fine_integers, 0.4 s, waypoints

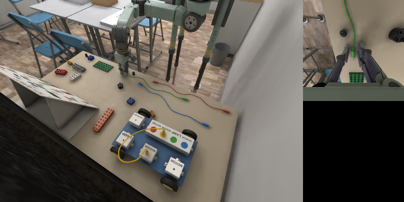R 570 -297 782, -1 -7 -100, 99 -10 0, 24. Camera 1122 130 1357, -56 -25 -79, -41 91 0
57012,-29685,78219,22989,20707,-819,2391

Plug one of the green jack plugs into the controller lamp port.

57065,-29674,77766,23016,20726,-868,895
